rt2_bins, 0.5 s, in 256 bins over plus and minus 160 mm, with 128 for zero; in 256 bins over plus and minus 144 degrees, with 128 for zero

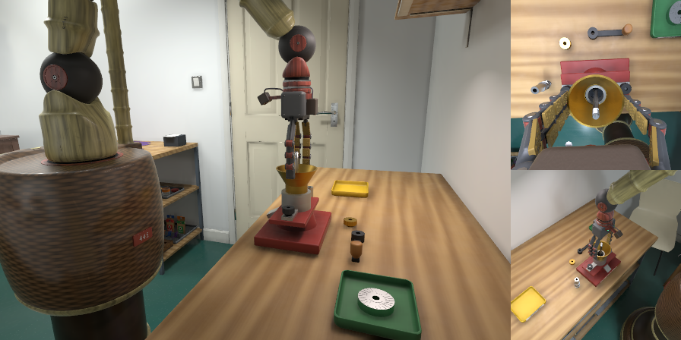R 525 195 171, 0 0 -100, 8 -100 0, 97. Base. Camera 755 -520 346, -42 88 -23, 91 42 -3

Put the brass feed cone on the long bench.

0 128 128 145 128 128 128 86 128 128 128
